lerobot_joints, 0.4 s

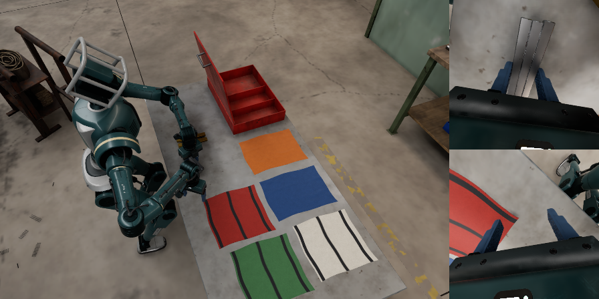R joints 60 93 -67 131 87 -84 -13, 301 -375 78, -1 -1 -100, -77 63 0, 80. L joints 72 -10 -86 82 72 -94 19, 352 -147 30, -1 0 -100, 95 32 -1, 41. Torso joints 338. Base. Camera 213 -1114 1319, 19 59 -78, 94 -34 -3
{"right_j1.pos": 60.0, "right_j2.pos": 93.5, "right_j3.pos": -66.8, "right_j4.pos": 130.6, "right_j5.pos": 86.9, "right_j6.pos": -84.2, "right_j7.pos": -13.1, "right_grip.pos": 73, "left_j1.pos": 72.0, "left_j2.pos": -10.4, "left_j3.pos": -85.9, "left_j4.pos": 81.5, "left_j5.pos": 71.6, "left_j6.pos": -94.2, "left_j7.pos": 19.1, "left_grip.pos": 38, "t1.pos": 338.2, "forward.pos": 0.0, "left.pos": 0.0, "turn_left.pos": 0.0}

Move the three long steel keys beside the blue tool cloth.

{"right_j1.pos": 60.0, "right_j2.pos": 92.3, "right_j3.pos": -66.5, "right_j4.pos": 130.9, "right_j5.pos": 86.6, "right_j6.pos": -84.9, "right_j7.pos": -8.5, "right_grip.pos": 73, "left_j1.pos": 73.1, "left_j2.pos": -6.0, "left_j3.pos": -84.3, "left_j4.pos": 87.4, "left_j5.pos": 73.0, "left_j6.pos": -96.1, "left_j7.pos": 21.1, "left_grip.pos": 1, "t1.pos": 337.8, "forward.pos": -0.1, "left.pos": 0.0, "turn_left.pos": 0.0}
